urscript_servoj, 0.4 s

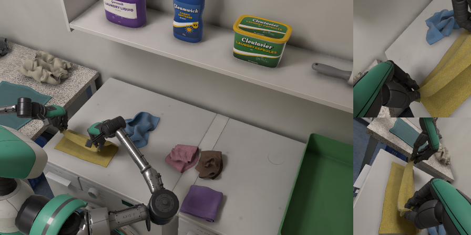R joints 92 50 -66 116 95 -67 -9, 468 -42 942, 2 5 -100, 29 95 6, 0, tips 14 36 125, 22 51 126, 2 50 125, -13 48 122, -28 49 109. L joints 95 65 -70 132 65 -78 53, 484 150 937, 3 0 -100, -97 23 -3, 0, tips 17 -39 125, 22 -54 127, 4 -49 126, -13 -47 122, -27 -49 109. Torso joints 161. Base. Camera -224 -719 2066, 62 30 -72, 44 -90 0
servoj([1.5991, 0.8691, -1.1559, 2.0198, 1.6608, -1.1624, -0.1585]) # right
rq_move(255) # right
set_thumb([0.014, 0.036, 0.125]) # right
set_index([0.022, 0.051, 0.126]) # right
set_middle([0.002, 0.050, 0.125]) # right
set_ring([-0.013, 0.048, 0.122]) # right
set_little([-0.028, 0.049, 0.109]) # right
servoj([1.6642, 1.1300, -1.2207, 2.2973, 1.1292, -1.3631, 0.9320]) # left
rq_move(255) # left
set_thumb([0.017, -0.039, 0.125]) # left
set_index([0.022, -0.054, 0.127]) # left
set_middle([0.004, -0.049, 0.126]) # left
set_ring([-0.013, -0.047, 0.122]) # left
set_little([-0.027, -0.049, 0.109]) # left
set_torso([0.161])
set_base([0.000, 0.000, 0.0000])

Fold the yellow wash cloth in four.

servoj([1.6622, 0.8027, -1.1540, 1.8993, 1.6069, -1.1915, -0.0539]) # right
set_thumb([0.021, 0.076, 0.103]) # right
set_index([0.018, 0.027, 0.114]) # right
set_middle([0.005, 0.040, 0.119]) # right
servoj([1.7163, 1.0705, -1.2320, 2.1705, 1.1817, -1.3480, 0.8373]) # left
set_thumb([0.020, -0.080, 0.102]) # left
set_index([0.019, -0.029, 0.114]) # left
set_middle([0.005, -0.037, 0.119]) # left
set_ring([-0.013, -0.048, 0.122]) # left
set_base([0.000, 0.000, -0.0001])
